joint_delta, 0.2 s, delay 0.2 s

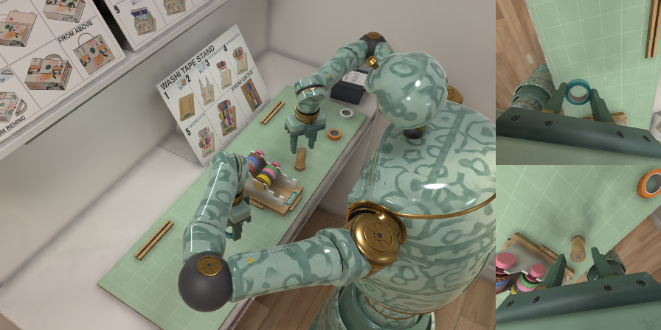R joints 98 43 -90 126 -128 109 -95, 403 -153 102, 0 0 -100, -60 -80 0, 48. L joints 122 56 -110 128 -113 98 -76, 407 233 138, -1 1 -100, 91 -42 -1, 44. Torso joints 251. Base. Camera 36 753 1048, 36 -58 -73, -85 -53 0

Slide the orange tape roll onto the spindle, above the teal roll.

R526573533526525540489500 L462315560453528477555490 B500500500
